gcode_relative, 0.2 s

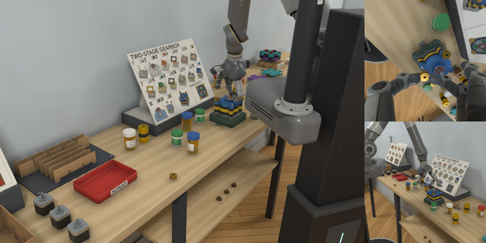R 500 22 141, 19 -14 -97, 98 -2 20, 17, tips 0 -23 158, 30 94 177, 0 18 160, -30 99 175. Base. Camera -662 644 647, 85 -29 -44, -32 -95 1

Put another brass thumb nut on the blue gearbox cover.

G91 G1 X0.6 Y-0.4 Z-4.7 A0.4 B1.3 C0.0 S2.0
